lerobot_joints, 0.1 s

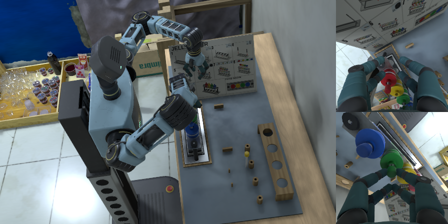R joints 130 -1 -116 112 -68 48 145, 338 93 224, 15 16 -98, -70 71 1, 13, tips 18 -15 130, 19 14 130, -19 5 128, -19 -6 128. L joints 68 73 -60 125 -90 101 20, 386 283 239, 0 0 -100, 86 -51 0, 29, tips 19 23 131, 19 -23 131, -19 -22 131, -19 23 131. Torso joints 742. Base. Camera 335 -988 1601, -6 62 -79, 99 -8 -14
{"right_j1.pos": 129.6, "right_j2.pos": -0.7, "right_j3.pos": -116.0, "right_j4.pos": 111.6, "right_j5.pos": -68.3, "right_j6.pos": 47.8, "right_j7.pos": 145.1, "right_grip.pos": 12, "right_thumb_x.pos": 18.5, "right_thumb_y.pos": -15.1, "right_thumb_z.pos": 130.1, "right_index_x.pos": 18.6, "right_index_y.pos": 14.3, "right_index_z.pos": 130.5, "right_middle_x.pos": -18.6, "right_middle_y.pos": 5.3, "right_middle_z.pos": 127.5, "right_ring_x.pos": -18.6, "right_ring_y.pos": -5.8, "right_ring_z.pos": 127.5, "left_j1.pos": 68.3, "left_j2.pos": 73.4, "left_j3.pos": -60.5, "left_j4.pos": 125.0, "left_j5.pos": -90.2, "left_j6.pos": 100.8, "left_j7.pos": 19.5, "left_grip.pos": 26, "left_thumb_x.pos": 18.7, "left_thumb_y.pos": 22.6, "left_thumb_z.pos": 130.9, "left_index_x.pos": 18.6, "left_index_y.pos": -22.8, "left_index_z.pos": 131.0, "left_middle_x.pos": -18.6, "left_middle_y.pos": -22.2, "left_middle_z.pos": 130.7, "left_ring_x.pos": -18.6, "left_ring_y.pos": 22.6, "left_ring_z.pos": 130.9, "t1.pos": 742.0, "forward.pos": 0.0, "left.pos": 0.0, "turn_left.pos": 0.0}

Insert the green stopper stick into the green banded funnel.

{"right_j1.pos": 129.6, "right_j2.pos": -0.7, "right_j3.pos": -116.0, "right_j4.pos": 111.6, "right_j5.pos": -68.3, "right_j6.pos": 47.8, "right_j7.pos": 145.1, "right_grip.pos": 11, "right_thumb_x.pos": 18.5, "right_thumb_y.pos": -15.7, "right_thumb_z.pos": 130.2, "right_index_x.pos": 18.6, "right_index_y.pos": 15.9, "right_index_z.pos": 130.5, "right_middle_x.pos": -18.6, "right_middle_y.pos": 6.8, "right_middle_z.pos": 127.5, "right_ring_x.pos": -18.6, "right_ring_y.pos": -6.4, "right_ring_z.pos": 127.6, "left_j1.pos": 68.3, "left_j2.pos": 73.5, "left_j3.pos": -60.4, "left_j4.pos": 125.0, "left_j5.pos": -90.2, "left_j6.pos": 100.7, "left_j7.pos": 19.5, "left_grip.pos": 26, "left_thumb_x.pos": 18.6, "left_thumb_y.pos": 23.2, "left_thumb_z.pos": 130.8, "left_index_x.pos": 18.6, "left_index_y.pos": -22.6, "left_index_z.pos": 131.0, "left_middle_x.pos": -18.6, "left_middle_y.pos": -22.4, "left_middle_z.pos": 130.7, "left_ring_x.pos": -18.6, "left_ring_y.pos": 22.5, "left_ring_z.pos": 130.9, "t1.pos": 742.0, "forward.pos": 0.0, "left.pos": 0.0, "turn_left.pos": 0.0}
